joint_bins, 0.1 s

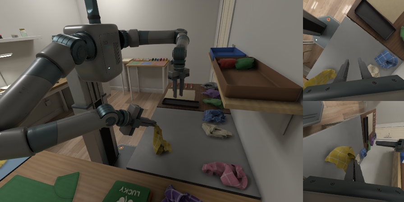R joints -15 65 -16 139 -120 34 -99, 412 -209 947, 46 69 -56, 34 44 83, 3. L joints 89 29 -102 118 -96 80 -136, 500 89 972, 0 0 -100, 71 70 0, 36. Torso joints 792. Camera 591 -769 1377, -27 85 -46, 96 28 -5

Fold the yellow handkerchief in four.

140 122 128 130 124 143 140 12 128 128 128 128 128 128 128 72 128
